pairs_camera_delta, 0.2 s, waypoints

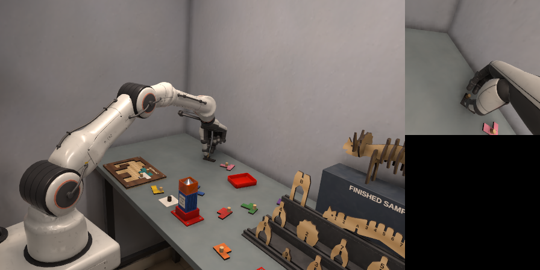R 26 76 1619, -5 94 35, 40 -30 87, 24, tips 21 44 177, 34 90 179, 9 89 178, -14 57 94, -30 56 85. Base. Camera 665, 5 -94 -34

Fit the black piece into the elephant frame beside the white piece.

position x=+0 y=+5 z=+1 grip=+1 thumb thumb_x=+0 thumb_y=-1 thumb_z=+0 ring ring_x=+0 ring_y=+1 ring_z=+0 little little_x=+0 little_y=+0 little_z=+0 | base forward=+0 left=+0 turn_left=+0.0
